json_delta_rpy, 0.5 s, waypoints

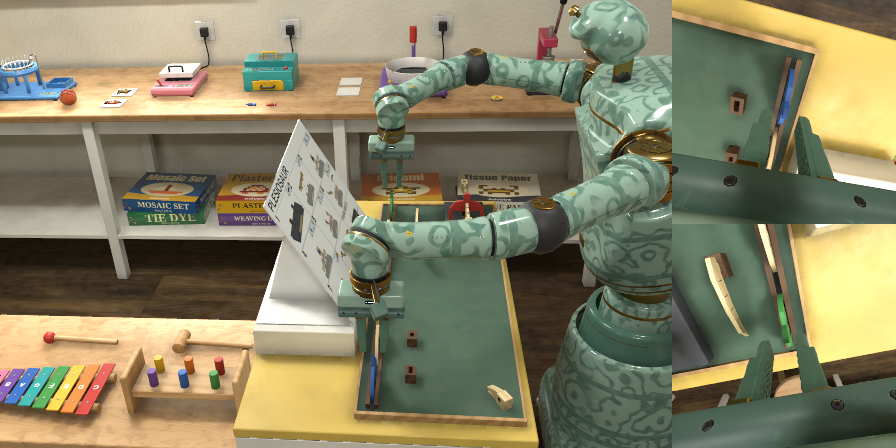R 615 -114 109, 0 -1 -100, 100 1 0, 24. L 613 534 113, 0 0 -100, 100 1 0, 24. Base. Camera 516 1536 927, 13 -86 -49, -99 -12 -5

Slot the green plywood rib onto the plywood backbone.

{"right": {"position": {"x": 2.4, "y": 1.0, "z": -30.3}, "rotation": {"roll": 0.4, "pitch": -0.6, "yaw": 0.0}}, "left": {"position": {"x": 1.5, "y": -0.2, "z": -1.8}, "rotation": {"roll": 0.3, "pitch": -0.3, "yaw": 0.0}}, "base": {"forward": 0.1, "left": 0.0, "turn_left": 0.0}}
